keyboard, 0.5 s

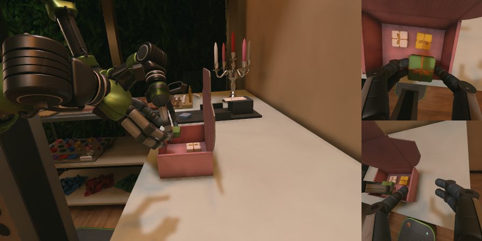R -58 146 399, 65 70 30, 19 23 -95, 54, tips 0 -36 145, 12 35 146, -12 35 146. L -47 212 570, 21 98 0, -2 0 -100, 48, tips 0 32 145, 12 -33 147, -12 -35 146. Base. Camera 331, -3 31 95, 100 8 0

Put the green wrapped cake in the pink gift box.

L> d4 f50 x15
